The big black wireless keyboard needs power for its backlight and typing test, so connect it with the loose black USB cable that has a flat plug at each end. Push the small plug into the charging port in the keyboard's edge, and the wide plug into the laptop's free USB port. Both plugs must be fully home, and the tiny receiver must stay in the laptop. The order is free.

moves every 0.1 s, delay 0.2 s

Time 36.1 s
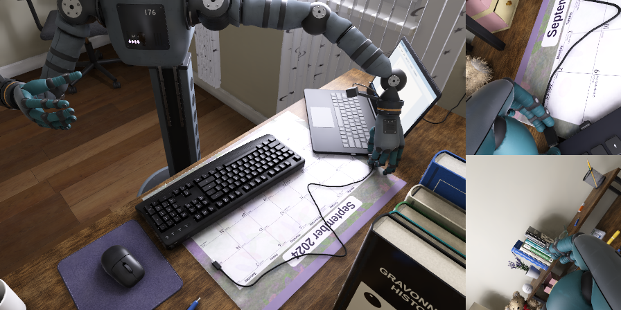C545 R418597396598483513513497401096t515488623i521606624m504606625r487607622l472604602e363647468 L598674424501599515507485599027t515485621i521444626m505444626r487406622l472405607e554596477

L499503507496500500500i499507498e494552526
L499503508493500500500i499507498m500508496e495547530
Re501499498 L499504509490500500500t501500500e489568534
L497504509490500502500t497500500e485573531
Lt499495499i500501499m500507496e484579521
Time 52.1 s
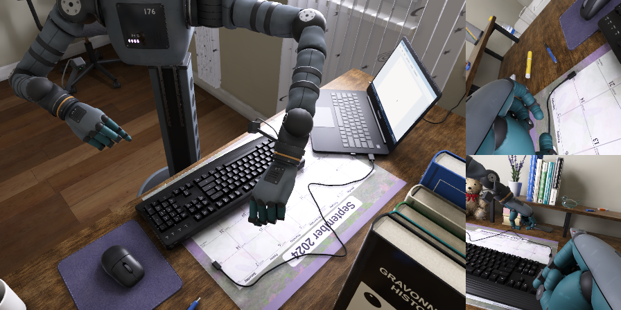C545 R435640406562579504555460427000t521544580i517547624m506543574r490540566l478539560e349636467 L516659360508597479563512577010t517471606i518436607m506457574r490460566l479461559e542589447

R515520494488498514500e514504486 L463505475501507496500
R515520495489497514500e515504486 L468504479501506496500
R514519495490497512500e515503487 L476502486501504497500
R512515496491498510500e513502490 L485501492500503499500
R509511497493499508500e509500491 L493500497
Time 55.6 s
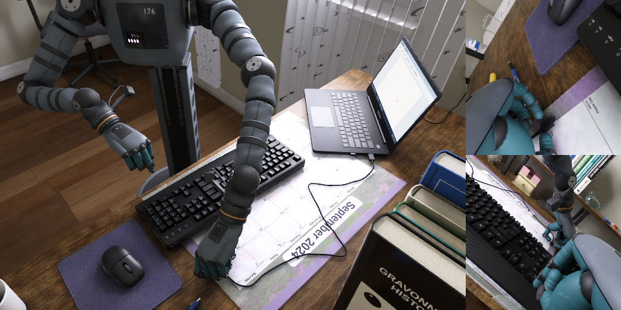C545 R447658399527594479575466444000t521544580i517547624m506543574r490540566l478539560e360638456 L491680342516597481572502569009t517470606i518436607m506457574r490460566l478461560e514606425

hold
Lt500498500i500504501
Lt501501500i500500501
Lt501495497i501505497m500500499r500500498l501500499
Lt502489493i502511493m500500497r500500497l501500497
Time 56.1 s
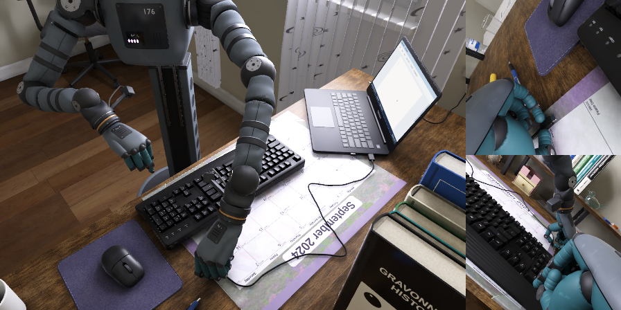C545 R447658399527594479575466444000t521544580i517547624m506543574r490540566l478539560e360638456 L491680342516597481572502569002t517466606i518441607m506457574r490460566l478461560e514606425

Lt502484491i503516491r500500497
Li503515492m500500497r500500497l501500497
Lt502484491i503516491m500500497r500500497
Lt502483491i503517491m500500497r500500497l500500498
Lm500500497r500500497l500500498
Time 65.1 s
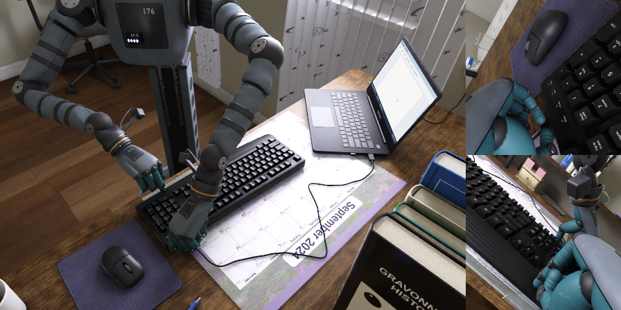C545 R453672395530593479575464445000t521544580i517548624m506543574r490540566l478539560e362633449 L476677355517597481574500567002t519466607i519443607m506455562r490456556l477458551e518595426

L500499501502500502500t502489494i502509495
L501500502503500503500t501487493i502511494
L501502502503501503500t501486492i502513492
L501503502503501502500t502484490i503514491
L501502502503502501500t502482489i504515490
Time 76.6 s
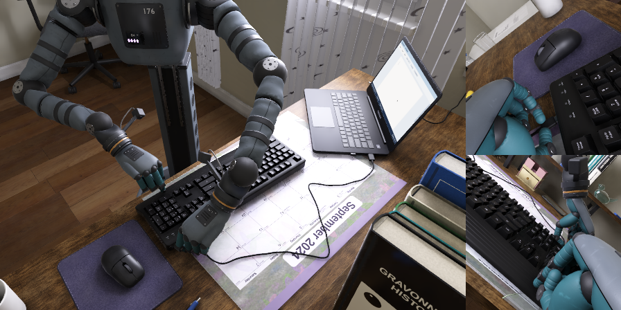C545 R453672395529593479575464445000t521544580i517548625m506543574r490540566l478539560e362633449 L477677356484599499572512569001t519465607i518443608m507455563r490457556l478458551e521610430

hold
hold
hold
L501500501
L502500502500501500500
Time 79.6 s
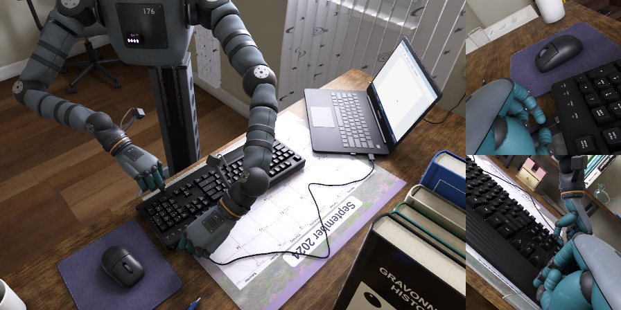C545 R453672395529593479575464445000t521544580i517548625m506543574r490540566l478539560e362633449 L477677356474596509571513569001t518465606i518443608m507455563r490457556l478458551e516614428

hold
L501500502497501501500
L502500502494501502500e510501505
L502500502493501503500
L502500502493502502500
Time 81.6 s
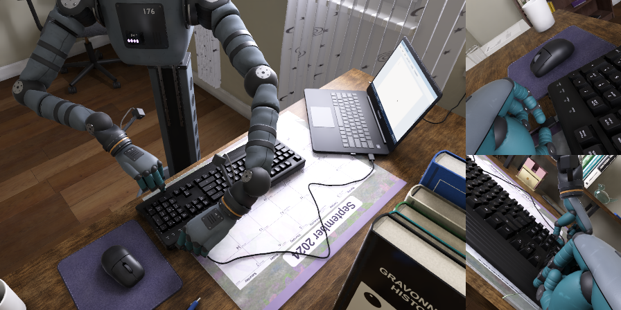C545 R453672395530593479575464445000t521544580i517548625m506543574r490540566l478539560e362633449 L477677356476597501578519560001t519465606i518442609m507455563r490457556l478458551e516614429

L501502502499502502500
L499502502502503498500
L499502502501502500500
L498502502499501503500
L498502502500501500500
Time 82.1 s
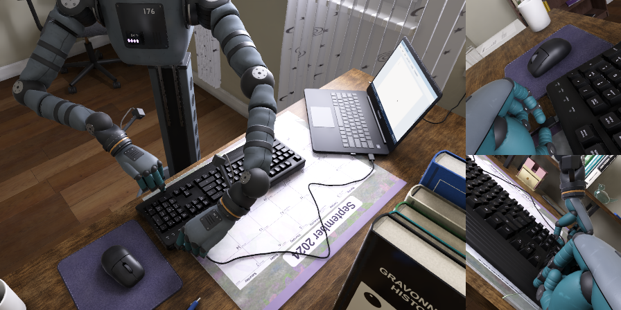C545 R453672395529593479575464445000t521544580i517548625m506543574r490540566l478539560e362633449 L476677356479598503581516557001t519465606i518442609m507455563r490457556l478458551e514614427

L497501502503502496500
L497501502502501498500
L498501503499500501500
hold
L499501503
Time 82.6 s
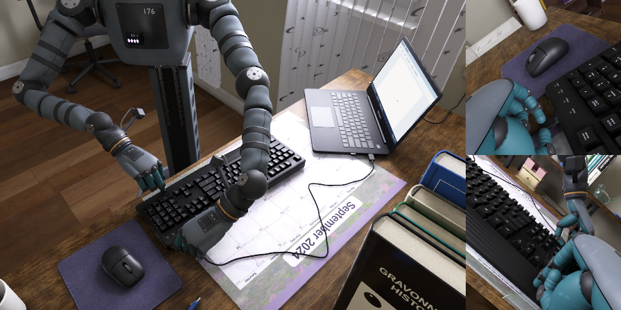C545 R453672395530593479575464445000t521544580i517548625m506543574r490540566l478539560e362633449 L476677356480598505581514556001t518465606i519443608m507455563r490457556l478458551e511614426

hold
hold
L500501502500500501500
L500500501499499501500
L500500501499498501500
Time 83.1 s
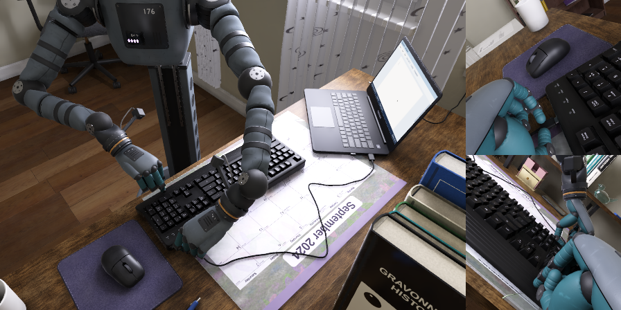C545 R453672395529593479575464445000t521544580i517548625m506543574r490540566l478539560e361633449 L476677356479598503581516556001t517465606i519442608m507455563r490457556l478458551e513614427

L501500500499498501500
L500500500500497501500
L499500499500496501500
L499500499
L499500499499498500500
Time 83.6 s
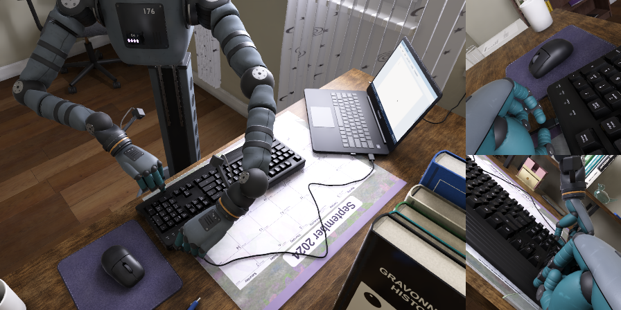C545 R453672395529593479575464445000t521544580i517549625m506543574r490540566l478539560e362633449 L476677356477597502579517559001t517465606i519443609m507455563r490457556l478458551e515614428

hold
hold
L500501500502502498500
L500501500504504496500
L500501501504505495500
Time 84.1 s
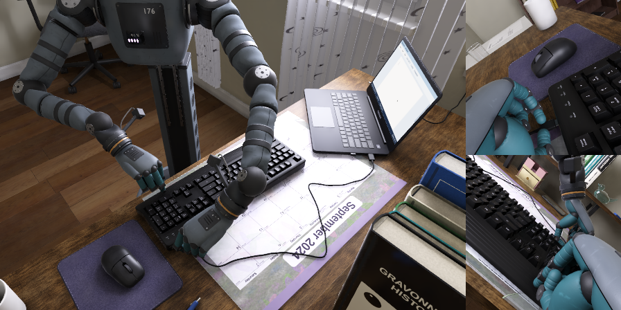C545 R453672395529593478575464445000t521544580i517549625m506543574r490540566l478539560e362633449 L475677356477597501577518562002t516465606i519443608m507455563r490457556l478458551e516614429

L500501502504505494500
L500501503504504495500
L500501503504502496500
L500501503501501499500
L500501504498500503500
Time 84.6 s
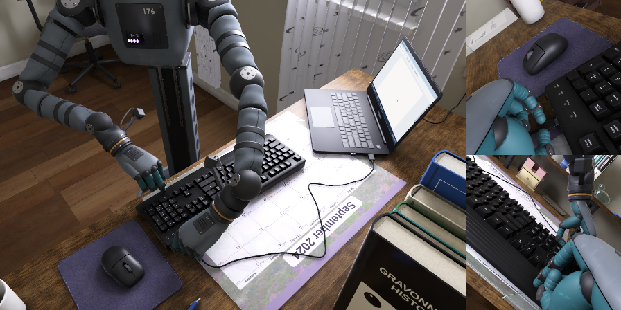C545 R453672395530593479575464445000t521544580i517548625m506543574r490540566l478539560e362633449 L475677356486599509582506557002t517465606i519443608m507455563r490457556l478458551e507612424

L500501504497500504500
L500501504497500504500t503483491i504518486
L500501504499500501500
Ri498515503 L499501504502501498500
hold
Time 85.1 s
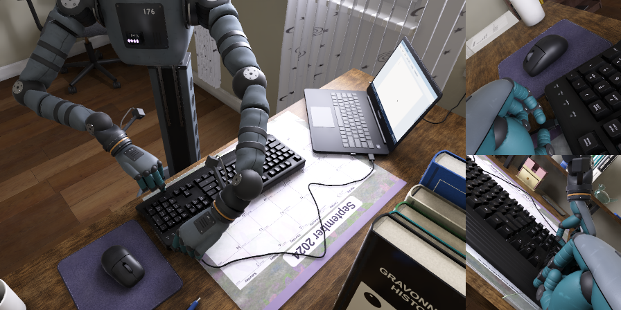C545 R453672395530593479575464445000t521544580i517548625m506543574r490540566l478539560e361633449 L475677356483598507582510557002t517465606i519443608m507455563r490457556l478458551e510613426

hold
hold
L500501503502499500500
L501500502504499501500
L502500502505499501500
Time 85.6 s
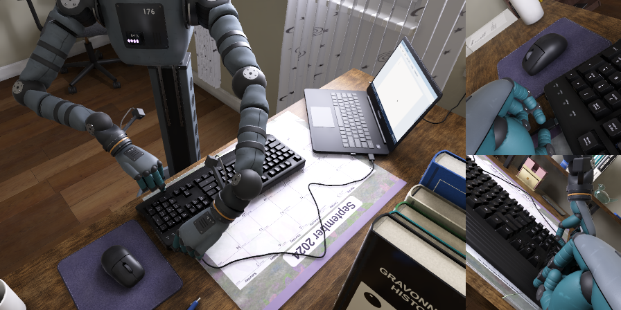C545 R453672395529593479575464445000t521544580i517548625m506543574r490540566l478539560e361633449 L475677356485599508582507557002t517465606i518443608m507455563r490457556l478458551e509613425

L501500503505498502500
hold
Ri497515503 L500499503
L500499504501500501500
hold
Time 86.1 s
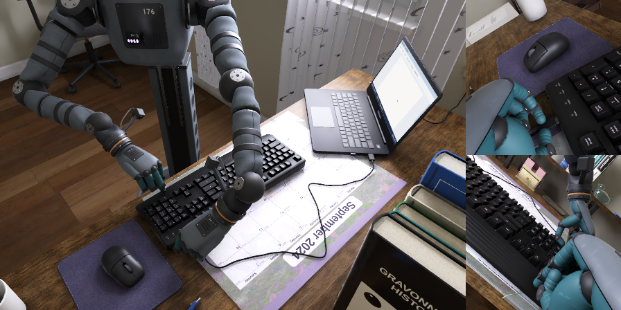C545 R453672395530593479575464445000t521544580i517548625m506543574r490540566l478539560e361633449 L476677356483597515580505560002t518466607i518443608m507455563r490457556l478458551e502613423

hold
L498500503498502497500
L497500502496504494500
L497500502495504493500e514492502
L496501503495503493500
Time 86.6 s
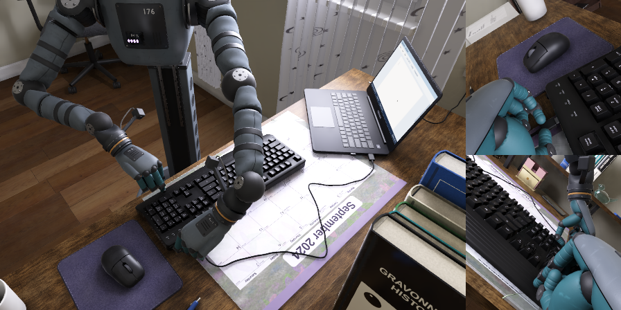C545 R453672395530593479575464445000t521544580i517548625m506543574r490540566l478539560e361633449 L476677356485598514581504559002t518466607i518443608m507455563r490457556l478458551e505612424

L497501503496502493500
L498501503497501494500
L498502503498500499500
L499501504499499503500
L499501504499499504500t503482489i504516488
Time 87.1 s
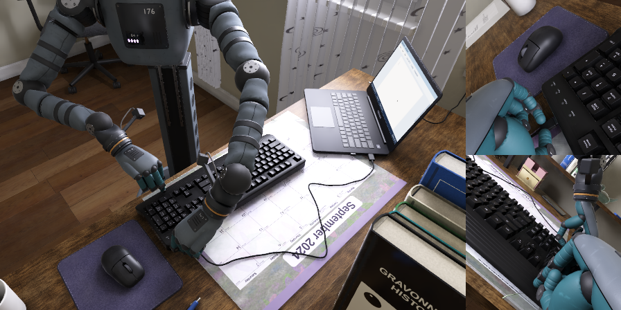C545 R453672395529593479575464445000t521544580i517548625m506543574r490540566l478539560e361633449 L476677356499600506583497555002t517466607i519444608m507455563r490457556l478458551e511608425

L498502504499499503500
L498502504500500501500
L497501504502501500500
hold
L497501504501500500500
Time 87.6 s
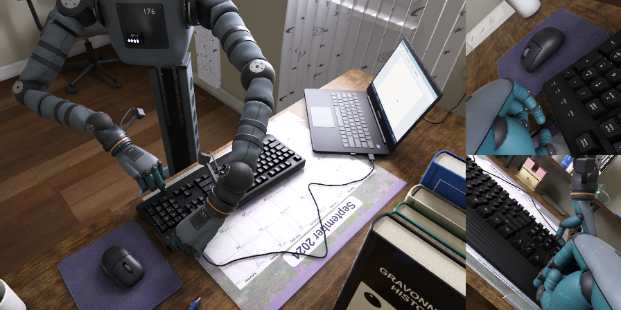C545 R453672395529593479575464445000t521544580i517548625m506543574r490540566l478539560e361633449 L476677356495600504582502557002t518466607i519443608m507455563r490457556l478458551e514609426

L497501504500500500500
hold
hold
L497502503502501499500t503483490i504516489
L497502503503502497500t502485491i503514490
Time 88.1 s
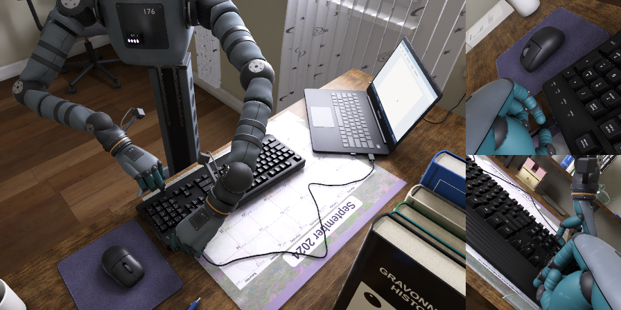C545 R453672395529593479575464445000t521544580i517548625m506543574r490540566l478539560e361633449 L476677356496600505582501557002t518466607i519443608m507455563r490457556l478458551e514608426

L497502503503502496500t502486492i503513491
L497502503503502496500t502487493i503512492
L497501504501502500500t502488493
L497501504499501503500i502511493
L497501504500500501500t502489494
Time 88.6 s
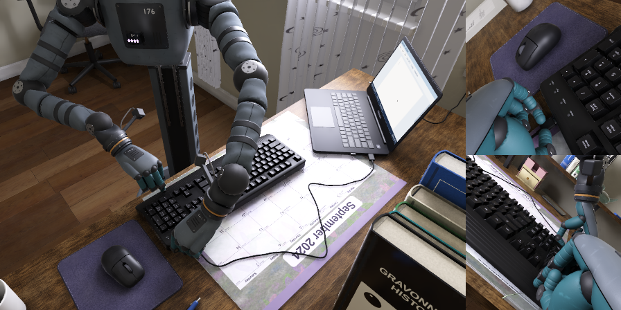C545 R453672395529593479575464445000t521544580i517548625m506543574r490540566l478539560e361633449 L476677356501600509583494555002t518466607i518443608m507455563r490457556l478458551e509608424

L497501504502500498500
Li502510493
hold
hold
L496502504502501499500t502488493i502512493
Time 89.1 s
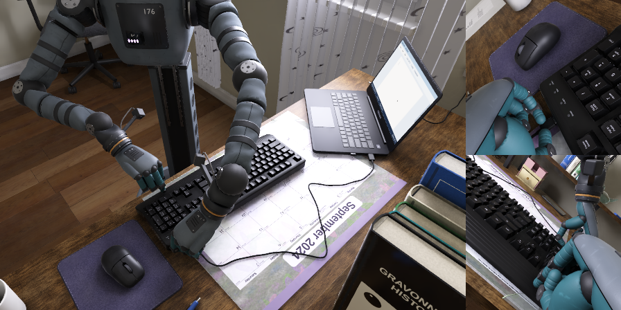C545 R453672395529593479575464445000t521544580i517548625m506543574r490540566l478539560e361633449 L476677356502600510583493555002t518466607i518443608m507455563r490457556l478458551e509608424

L496502504503502497500t502487493
L496501504503502497500i501512492
L497502507502502498500i496513490
L498502507499502501500
L499502504498501503500
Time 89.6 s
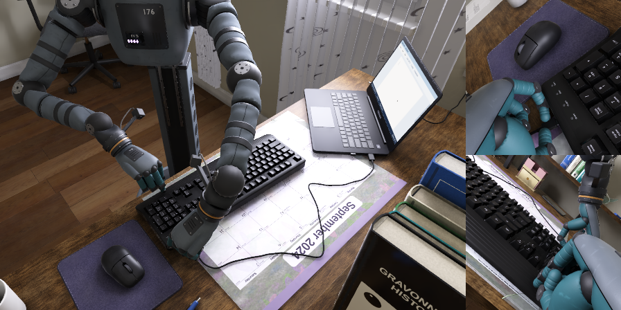C545 R453672395530593479575464445000t521544580i517548625m506543574r490540566l478539560e361633449 L475677356504599512583490556001t518465606i525443609m507455563r490457556l478458551e506608422

L498502504500501501500t506488494i501513492
L497502504502501498500
L497502505501500499500
L498501504499500502500
hold
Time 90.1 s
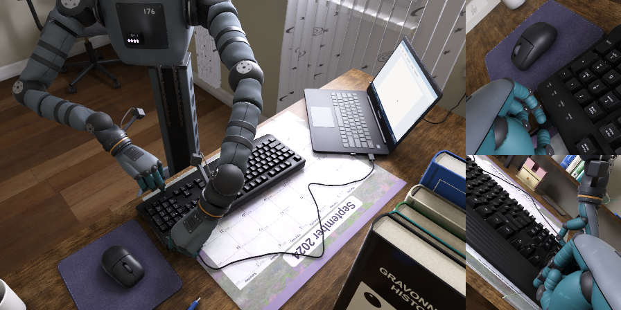C545 R453672395529593479575464445000t521544580i517548625m506543574r490540566l478539560e361633449 L475677357504599512583490554002t516466606i519443608m507455563r490457556l478458551e507608423

hold
L498501503499500500500t504490495i502509494
L499500502498500499500t501496498i501503498
Lt500501500i500499500
hold
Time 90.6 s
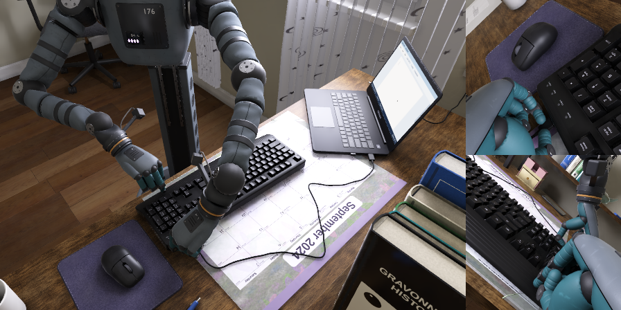C545 R453672395529593479575464445000t521544580i517548625m506543574r490540566l478539560e361633449 L475677357504599510583491555002t517466607i519443608m507455563r490457556l478458551e509607424

Lt500503500i500498500
Lt500503501i500497500
L501501500499499501500t500503500
L502500499497498502500t500501500i499497500m500501504r500500503l501502502
L503500500497498502500t500499500m500502507r500501504l500501502
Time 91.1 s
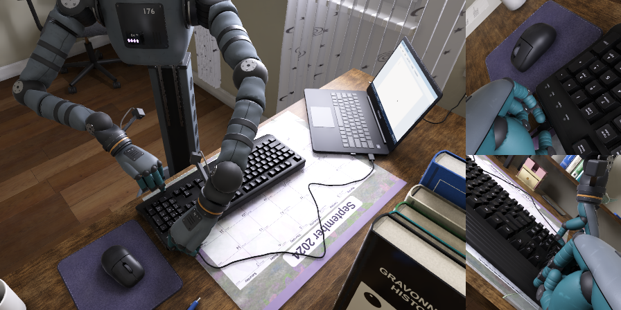C545 R453672395530593479575464445000t521544580i517549625m506543574r490540566l478539560e362633449 L475677357505599509583491554005t517468606i519442608m507455563r490457556l478458551e510607424

L503501500497498502500t500498500m500502507r500502507l501502505
L502502500496498502500m500500506
L502501500496498501500m500499504r500500504
L502501500497498501500m500500502r500500502l500500502
L502501500497498502500m500500502r500500502
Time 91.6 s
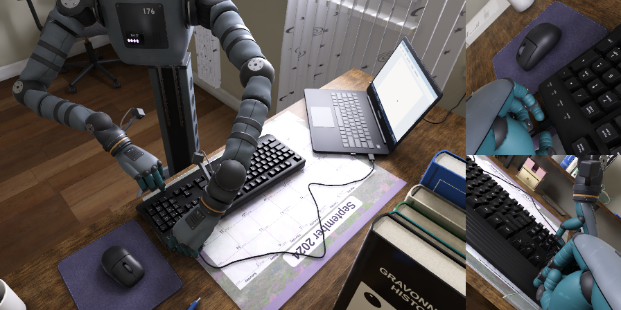C545 R453672395530593479575464445000t521544580i517549625m506543574r490540566l478539560e362633449 L475678357501600503582497558006t517468607i518438608m507457571r490459563l479461556e514608426

L502501500497498502500l500500502
L502500500497499502500r500500501l500500502
hold
hold
hold
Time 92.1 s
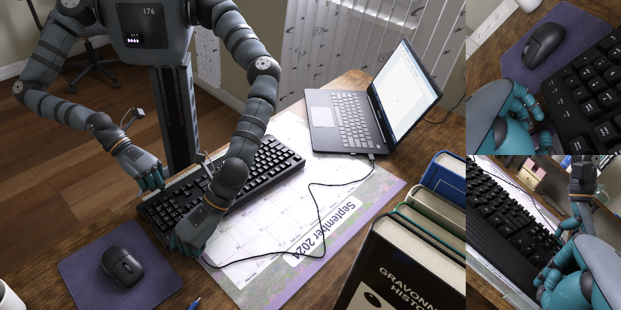C545 R453672395530593479575464445000t521544580i517549625m506543574r490540566l478539560e362633449 L476678356498600497580503561006t517468607i518438608m507457574r490459565l479461559e518608428

L502502500
hold
L502501501
hold
hold
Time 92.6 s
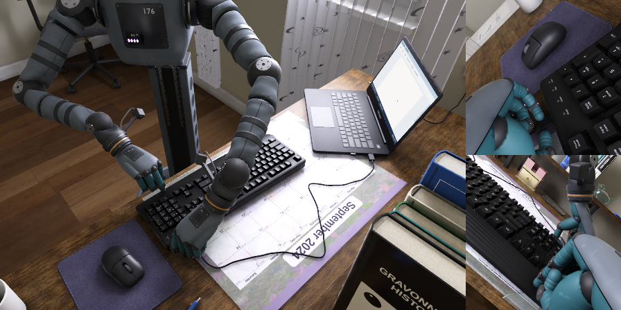C545 R453672395530593479575464445000t521544580i517549625m506543574r490540566l478539560e362633449 L476679356498600497580503560006t517468607i518438608m507457574r490459565l478461559e518608428

hold
Lt501495500i501505500
hold
Lt500496500i500505500
Lt500500498i500503498
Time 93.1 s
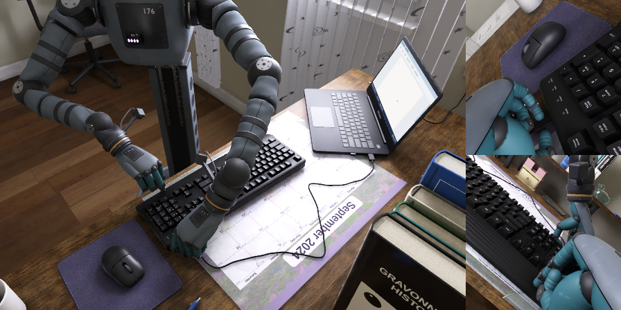C545 R453672395530593479575464445000t521544580i517549625m506543574r490540566l478539560e362633449 L476679356498600497580503560005t517467607i518439608m507457574r490459565l478461559e518609428

Lt501493495i502509494m500500498r500500498l501500498
Lt502486491i503515490m500500497r500500497
Lt502484491i503516490m500500497l501500497
Lt502484491i503516490m500500497r500500497
Lm500500497l500500498
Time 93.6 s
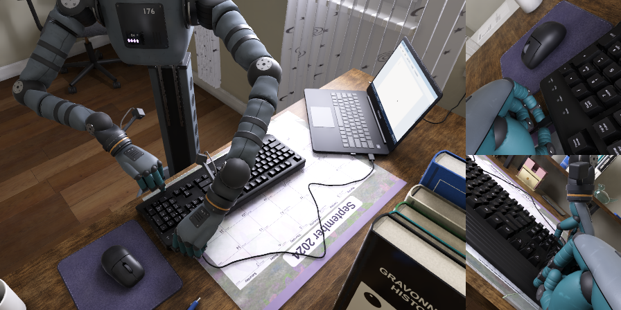C545 R453672395530593479575464445000t521544580i517549625m506543574r490540566l478539560e362633449 L476679356498600497580503560000t518464605i519443607m507457572r490459564l479461558e518608428

Lm500500497r499500497l500500498
Lm500500497l500500498
L500501501499499501500m500500497r500500497l500499498
R500514500e503500498 L499501502498499502500
R500515500e502498497 L498501504498500503500m500500497r500499498l500499498
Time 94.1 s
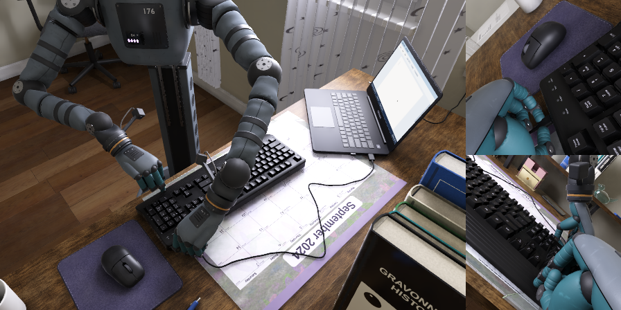C545 R453672395530593479575464445000t521544580i517549625m506543574r490540566l478539560e362633449 L476679356498600497580503560000t518463605i519443607m507457568r490460560l479461555e518608428

R500516500e503499497 L497502504497501505500
Ri498515503 L497502504
R499517501 L497502505501500499500t503485492m500499499r500499499l500499499
L496502505
R499517501502501503500 L496502506499500502500
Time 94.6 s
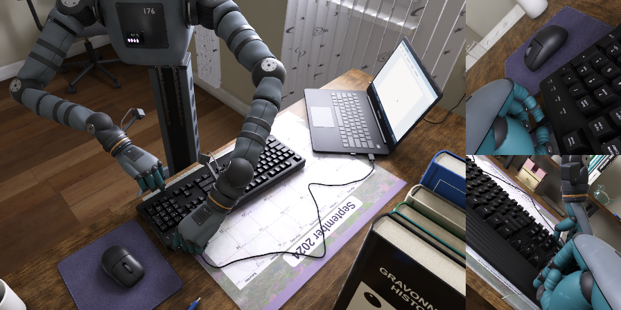C545 R453672395530593478575463445000t521544580i517547624m506543574r490540566l478539560e361631448 L476679357493599493579510561000t517463604i518442607m507457564r490459557l478459552e521610430

L496502507i504517489m500499499r499499499
L496502507502500499500
Ri497516503 L495502506503501497500
L495502507501501499500
hold
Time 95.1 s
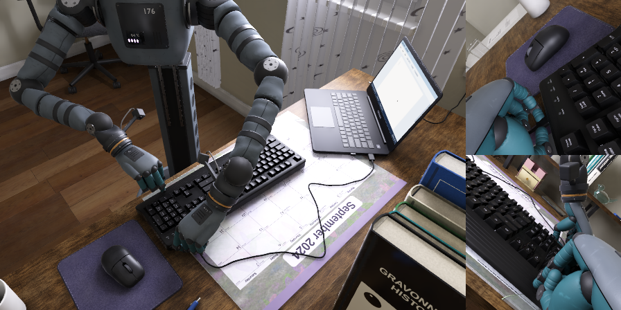C545 R453672395530593479575463445000t521544580i517547624m506543574r490540566l478539560e361631448 L476679357493600493577510563000t516463604i518442608m507455562r490457556l478458551e522609430

hold
hold
L495502505502501499500
R499518501 L495502506503501498500t505486493e495495495
R499519501 L495503506500502500500e499498499
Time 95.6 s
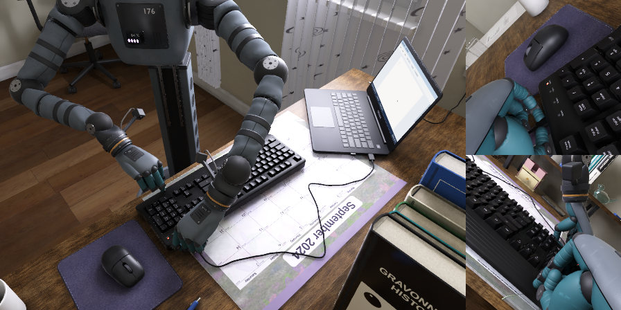C545 R453672395530593479575463445000t521544580i517547624m506543574r490540566l478539560e361631448 L475679357494600493577509563000t515462604i518442608m507455562r489457556l478458551e522609430

L495504507498502503500
L495504507500501501500
L494504506503501497500
L494503507502502499500
L495502508499502503500
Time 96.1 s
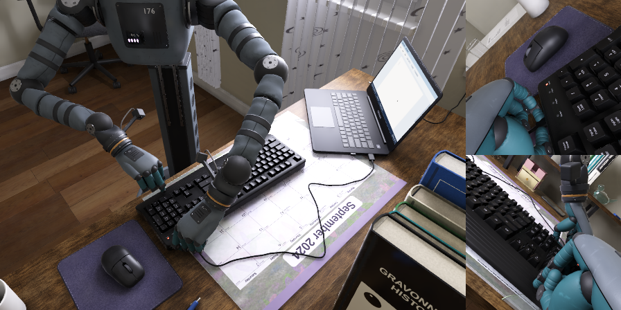C545 R453672395530593478575463445000t521544580i517547624m506543574r490540566l478539560e361631448 L475679358494600493577509563000t516463605i518442608m507455562r489457556l478458551e522608430

L494503507500501502500
L494504507502501498500
Ri497516503
L494503508501502500500
hold
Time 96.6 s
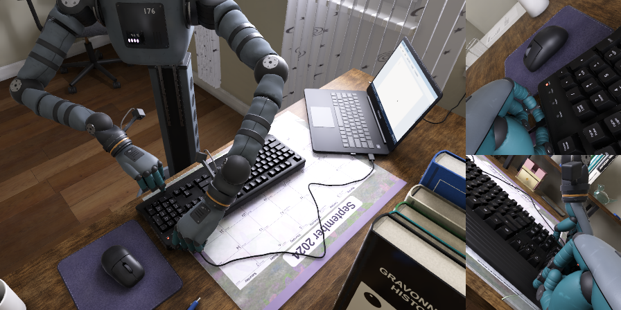C545 R453672395530593478575463445000t521544580i517547624m506543574r490540566l478539560e361631448 L475679358494600493577509563000t516463605i518442608m507455562r489457556l478458551e522608430

L494504507
hold
hold
L497502504499501500500t503493497i502509495
L500500501498500499500t500501500i500501500
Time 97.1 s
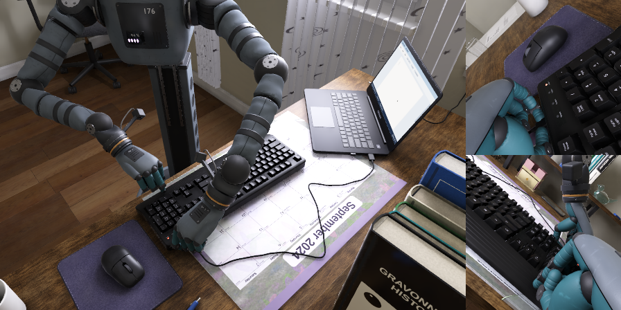C545 R453672395530593478575463445000t521544580i517547624m506543574r490540566l478539560e361631448 L475679358494600493577509563000t515463605i518442608m507455562r489457556l478458551e522608430

L500500500i500499500
R499518501i497516503 Lt500501500i500499499
R499510501501500502500 Lt500502500i500499499
R500500501500500500500 L500499500t500503501i500498499
R501490500500500500500 L501490499t501509501i499491499m500501504r500500503l501502502
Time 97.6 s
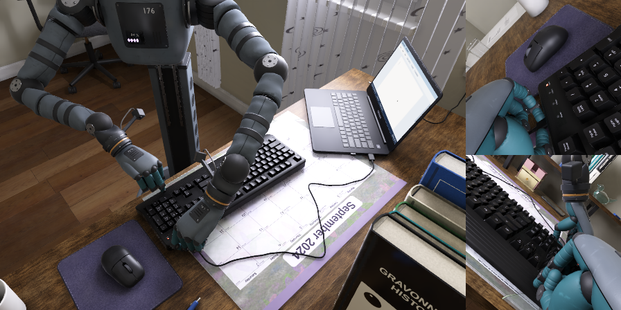C545 R453672395530593478575463445000t521544580i517548624m506543574r490540566l478539560e361631448 L475678358495600492577509563002t515464605i518441608m507455562r489457556l478458551e522608430

R501480500 L504480499t501513501i499489500m500502507r500501504l500501503
R499472504i501495499 L506471504497500503500t501509500i499492500m500501508r500502507l501502506
R497468507i501491498 L508467511495500506500t501503500m499500506
R493466513501500501500i501492498 L511464517494500509500m499500505r500499503l500500503e529489523
R489466519502500503500i501495499 L512464520493500510500r500500502l500500502e530491528
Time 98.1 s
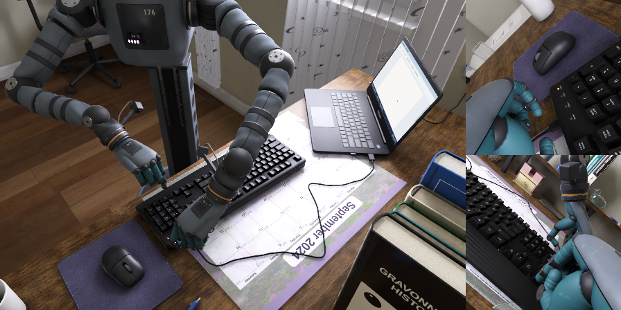C545 R453664395530593479575463445000t521544580i516557627m506543574r490540566l478539560e359628447 L477671357493599490577512563019t516477606i517430607m507457569r490459561l478460555e526604432

R486467522502500503500 L510471518494500509500m500500502e523496524
R486469522502500503500 L506481512496501506500r500501502
R489477518 L502491506498501503500l501500501
R493485512501499501500
R496493506
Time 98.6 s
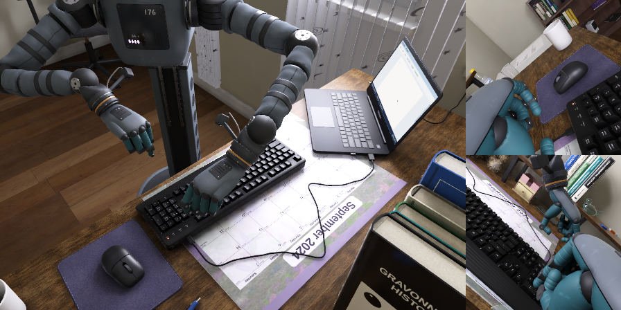C545 R448647403527594481576467444000t521544580i517548624m506543574r490540566l478539560e352619446 L482655365479596480574529560019t517477606i517429607m506457574r490459565l478461559e541599445

hold
L499499501
R499500501
hold
hold
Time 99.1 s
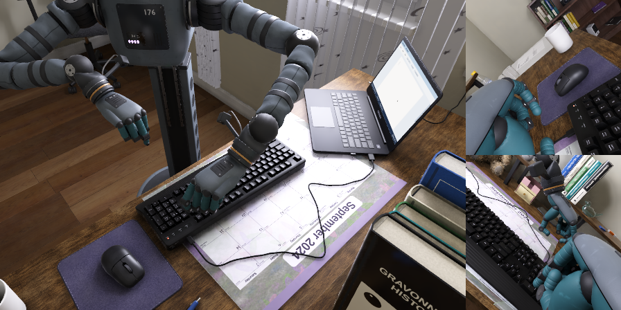C545 R445642407525595482577469444000t521544580i517548624m506543574r490540566l478539560e351617446 L482654365477595479574531560019t517477606i517429607m506456574r490460566l479461560e541599445

hold
hold
hold
hold
hold
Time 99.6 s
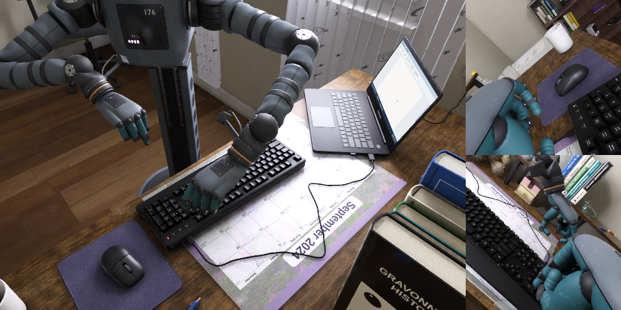C545 R445641407525595482577469444000t521544580i517548624m506543574r490540566l478539560e350617446 L482654365477595479574531560019t517477606i517429607m506456574r490460566l479461560e541599445

hold
hold
hold
hold
hold
